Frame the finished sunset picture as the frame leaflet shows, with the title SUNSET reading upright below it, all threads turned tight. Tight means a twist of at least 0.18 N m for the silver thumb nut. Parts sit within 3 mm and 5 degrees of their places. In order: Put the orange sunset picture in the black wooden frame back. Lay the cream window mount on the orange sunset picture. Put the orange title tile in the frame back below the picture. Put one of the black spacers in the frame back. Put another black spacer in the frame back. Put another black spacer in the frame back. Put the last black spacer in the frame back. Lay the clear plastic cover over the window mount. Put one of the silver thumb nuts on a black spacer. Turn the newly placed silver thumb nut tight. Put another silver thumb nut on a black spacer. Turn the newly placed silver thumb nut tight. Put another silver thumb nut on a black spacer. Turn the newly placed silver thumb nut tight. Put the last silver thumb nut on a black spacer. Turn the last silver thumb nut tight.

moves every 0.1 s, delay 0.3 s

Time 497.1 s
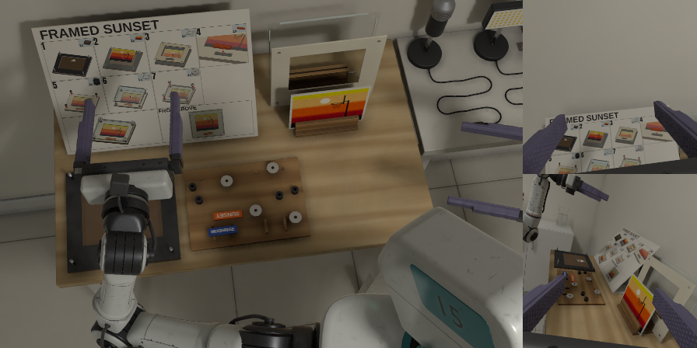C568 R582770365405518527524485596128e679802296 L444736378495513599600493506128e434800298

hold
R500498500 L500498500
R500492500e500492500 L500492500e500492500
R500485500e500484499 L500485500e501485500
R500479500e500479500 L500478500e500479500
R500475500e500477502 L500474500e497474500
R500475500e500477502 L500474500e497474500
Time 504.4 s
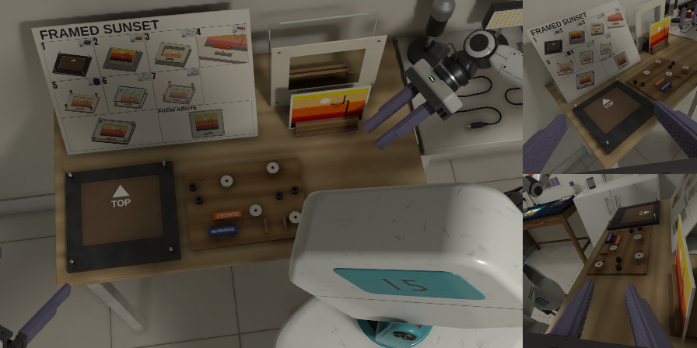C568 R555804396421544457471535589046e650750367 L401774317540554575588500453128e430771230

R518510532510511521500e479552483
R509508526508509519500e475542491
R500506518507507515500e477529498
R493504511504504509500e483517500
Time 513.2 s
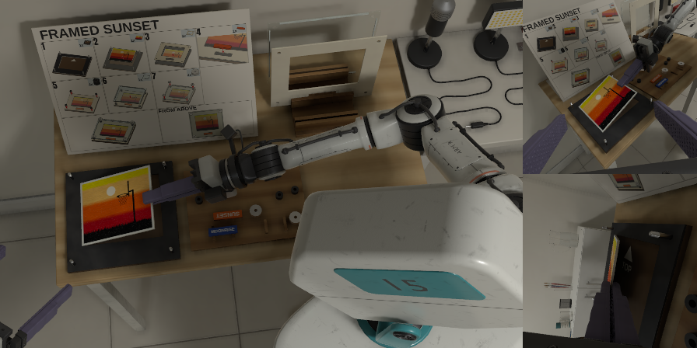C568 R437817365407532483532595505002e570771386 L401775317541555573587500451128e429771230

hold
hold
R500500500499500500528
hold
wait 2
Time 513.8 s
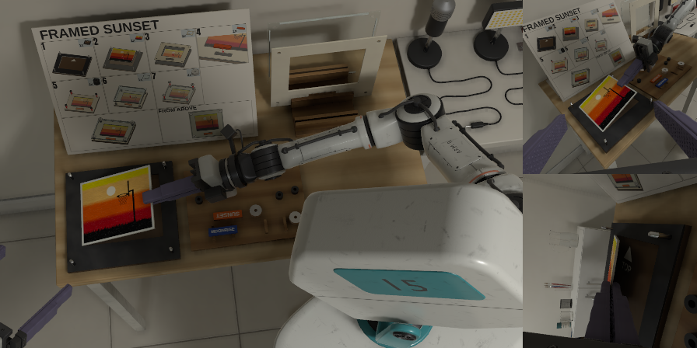C568 R437818365407532482532595504002e570770386 L401775317541555573587500451128e429771230

hold
R499501500501500497500
R499502499501500494500
R499503499502500490500
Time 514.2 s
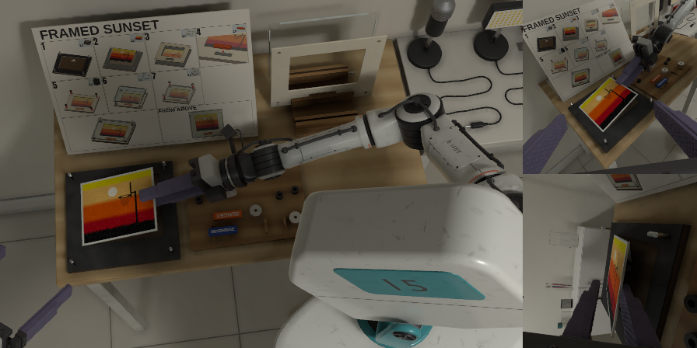C568 R437818365407532482532595504030e570770386 L401775317541555573587500451128e429771230

R499505499503501485500
R500507499503501480500
R501509499503500477500
R504510503504501478500e461446495
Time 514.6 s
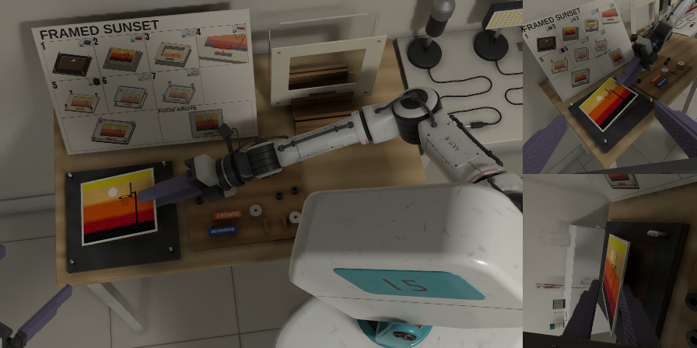C568 R436819365411543483542590506030e565762388 L401775317541555573587500451128e429771230

R506509504505501480500e473465491
R508508501503500484500
R506505500502500488500
R505504500501501493500
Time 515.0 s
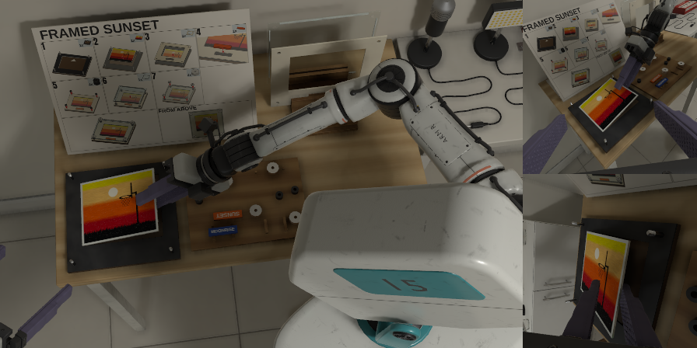C568 R437823365429569487568572509030e550741387 L401775317541555573587500451128e429771230

R504502500501501497500
hold
R501500500500500499500
hold
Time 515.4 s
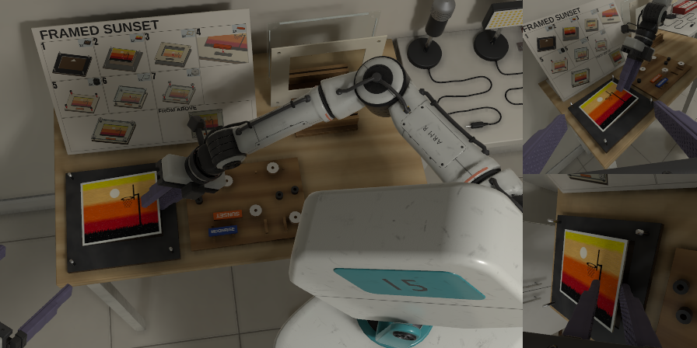C568 R440825365440579490579561510030e547739386 L401775317541555573587500451128e429771230

hold
hold
R503495500 L503501501500500498497
R507490502499500500503 L508502503501500494488
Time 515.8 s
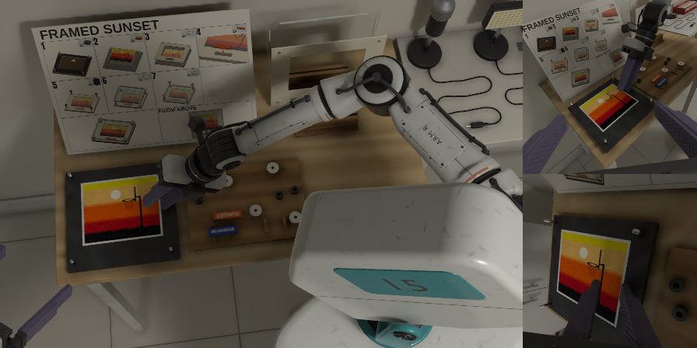C568 R440825365441580490579560511030e547738386 L401775317541555573587500451128e429771230

R514484508495503497500 L516504506501499488500
R523481514490506493513 L523506509501499482473
R531482520484511488500 L531509511501499476500
R537484524478517483503e521495511 L537510514502499470483
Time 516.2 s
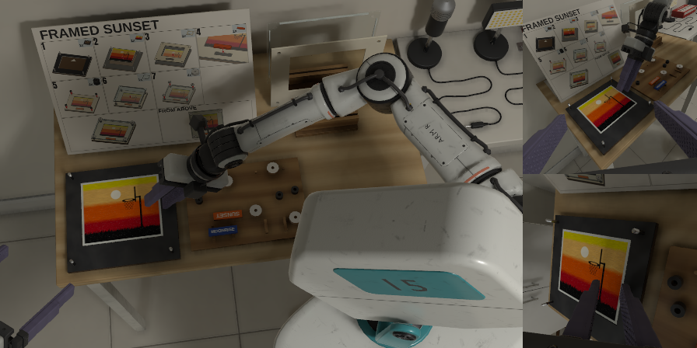C568 R443822366441580489580560509030e550736388 L403776318544551574587495452128e431773231

R539481524474524480500 L541510516502499466500e525532507
R539476521473530478500 L543510516502499464483
R538471517474535477500e516482505 L544511516502499463500
R536464514476539476500e515472504 L542510516503499463485
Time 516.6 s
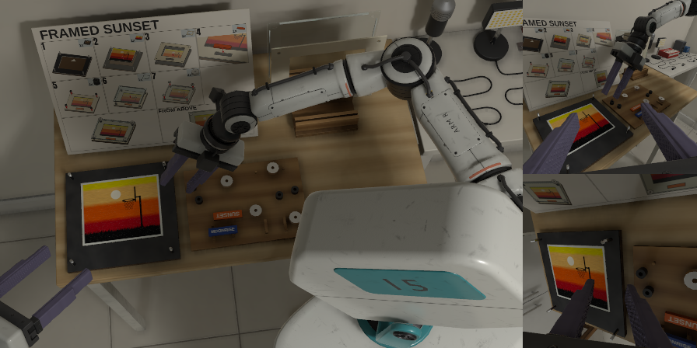C568 R456814375454586478588541478046e560733393 L417779323559529575580462453084e439784233

R535463512479542476500 L539510515503499465500
R534463511482544475500 L535509515502499468492
R532463511484546475500e518468499 L529508512501499474500
R531463511486546476500e517466497 L523507509501499479497
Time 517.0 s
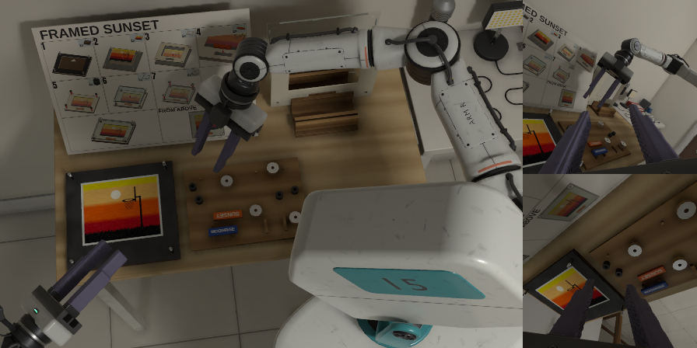C568 R473800382468588466567496426046e568724396 L436784330564492577549427452051e456798235

R530464512488547476500e517468495 L514504506501499486500
R530467514490547477500e517470494 L508503504501500492500
R528471516492548479500e519478495 L504501502
R528473518493549480500e518481495
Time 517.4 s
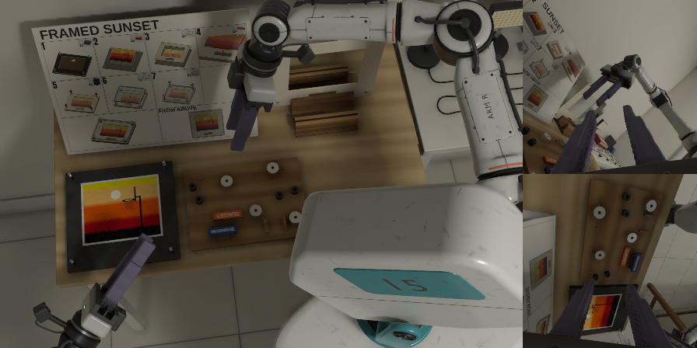C568 R486784387475590465499463407046e577710395 L448787335555468577519415451040e470805236

R528475520494549480500e516486496
R527476521496549480500e513487496
R527480523497550481500e513490496
R526483524497550483500
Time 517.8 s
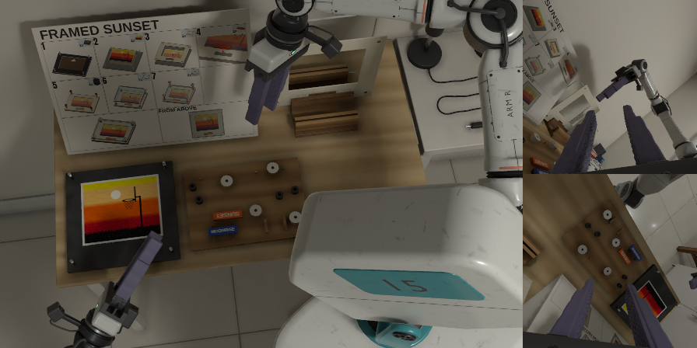C568 R499771394479593470428465440046e585701392 L449787336553465577516414451040e471805236

R525487528499551486500e513494497
R524490532502551488500
R525494534503552489500e513497498
R525495535504552490500
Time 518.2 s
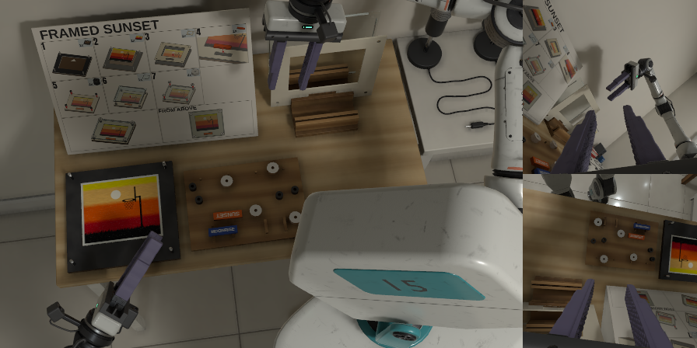C568 R510763404485597479401487510046e591697391 L449788336554466577516414451040e471805236

R525497534504550490500e504499499
R524499531503548490500e499500500
R519505526503539492500e497502501
R514510519503529494500e498507504
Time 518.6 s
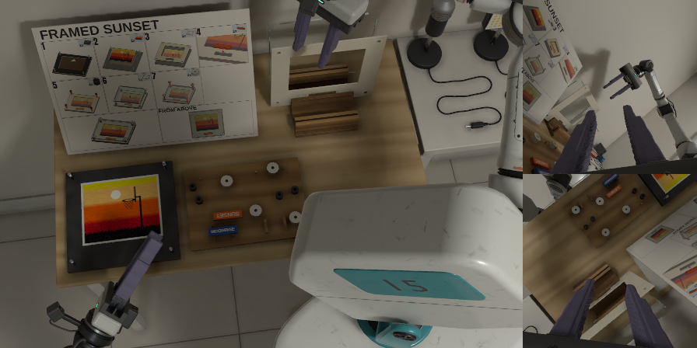C568 R521760419490599493436499577046e595696390 L449788336554466577516414451040e471805236

R509512511502517496500
R504510505501507499500
hold
R500502500500500500500
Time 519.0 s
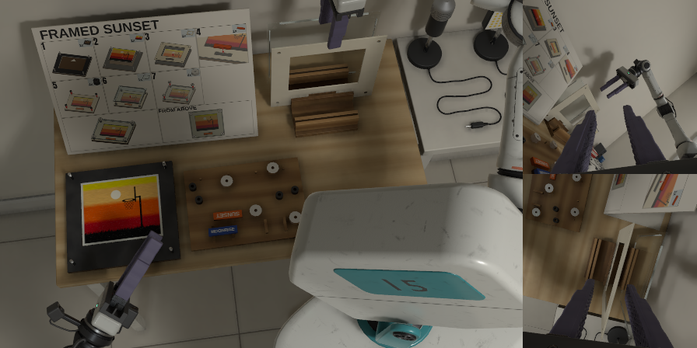C568 R529763429499600500483500599046e594698391 L449788336554466577516414451040e471805236

hold
hold
R500504500
R500510499
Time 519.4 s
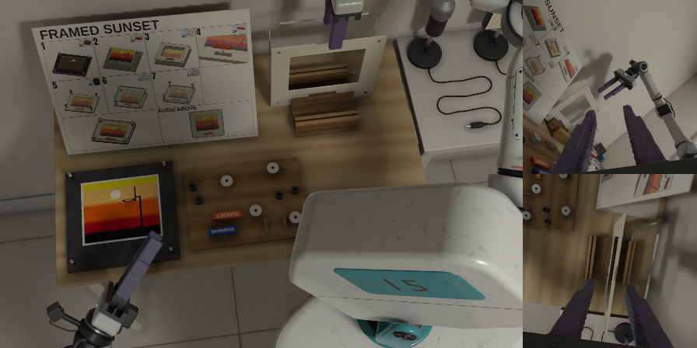C568 R530765429500600500487500599046e595699391 L449788336554466577516414451040e471805236

R500518500
R500523500
R501525500
R500523500
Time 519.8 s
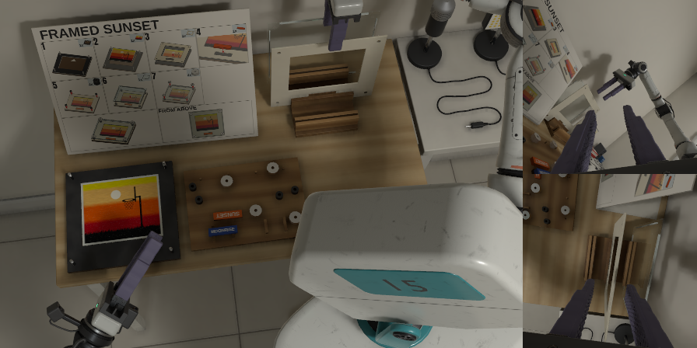C568 R530768429500600500486500599046e595700392 L449788336554466577516414451040e471805236

R500517500
R500510500500500500460
R500504500500500500460
R500501500500500500460
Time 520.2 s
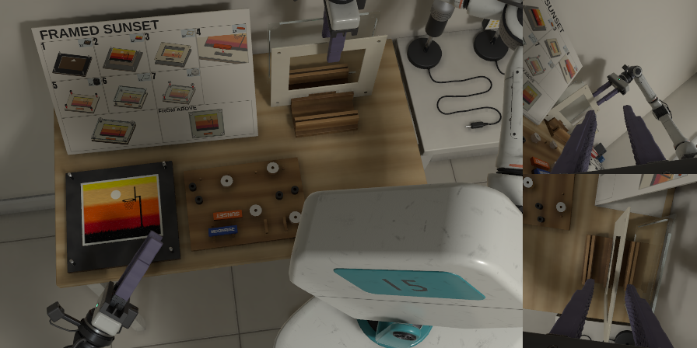C568 R530778429500600500486500599046e596704394 L449788336554466577516414451040e471805236

hold
hold
hold
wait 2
R500500500500500500466
